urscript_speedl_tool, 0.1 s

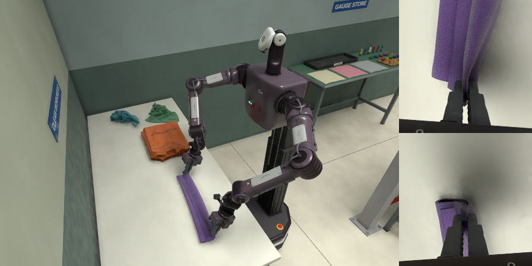R -107 1074 1055, -38 91 -16, 84 41 35, 6. L 37 1076 656, -39 91 -16, 83 42 35, 5. Base. Camera 1921, -2 60 80, 100 3 0

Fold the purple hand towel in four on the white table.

speedl(in_tool([-0.003, -0.097, 0.065, 0.00, 0.00, 0.00]), a=5) # right
rq_move(246) # right
speedl(in_tool([-0.001, -0.097, 0.063, -0.04, -0.02, 0.01]), a=5) # left
rq_move(246) # left
set_base([0.000, 0.000, 0.00])
